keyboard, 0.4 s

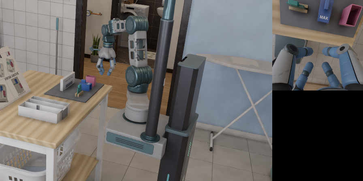R -119 641 1902, 0 100 -1, 75 0 66, 40, tips 0 -29 158, 30 0 158, 0 30 158, -30 0 158. Base. Camera 797, 4 36 93, 99 -11 0

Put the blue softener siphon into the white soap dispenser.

> a84 f27 w22 q24
